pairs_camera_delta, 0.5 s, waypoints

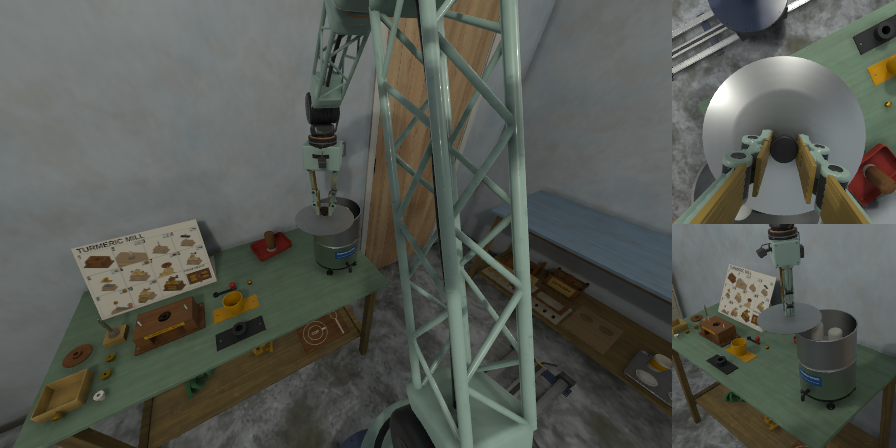R -43 -59 846, -1 82 57, -99 -8 10, 32. Camera 1588, 0 -81 -59

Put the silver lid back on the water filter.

position x=+39 y=-54 z=+88 rotation rx=+1.3 ry=+0.3 rz=-0.2 grip=-11
